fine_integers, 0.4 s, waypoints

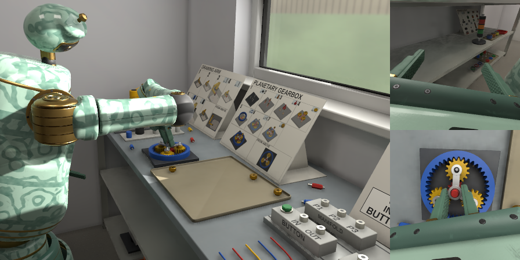R 547 77 820, 34 6 -94, 19 -98 0, 24. L 232 310 607, 69 -72 -7, -71 -66 -25, 110. Base. Camera 24 -1100 1276, 45 84 -30, 88 -47 1
54714,7679,81992,-30497,-2872,-5505,2440,23212,30955,60728,17725,-10385,18436,11000,0,0,0

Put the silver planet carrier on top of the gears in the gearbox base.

54651,7683,81945,-30521,-2885,-5455,3767,23216,30926,60720,17761,-10432,18427,11000,7,-20,3
